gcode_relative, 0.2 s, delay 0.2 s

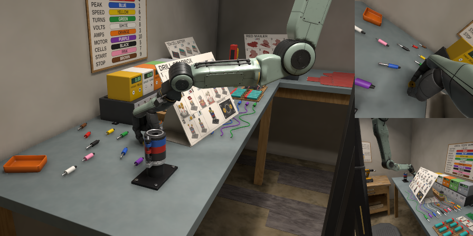R 584 120 22, 0 0 -100, 95 -31 0, 8, tips 19 37 149, 21 77 150, 8 52 85, -13 48 75. Base. Camera 226 1009 443, 26 -91 -34, -96 -28 1

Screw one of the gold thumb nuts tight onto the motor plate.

G91 G1 X-3.6 Y5.0 Z13.6 A0.0 B-0.1 C2.2 S0.0
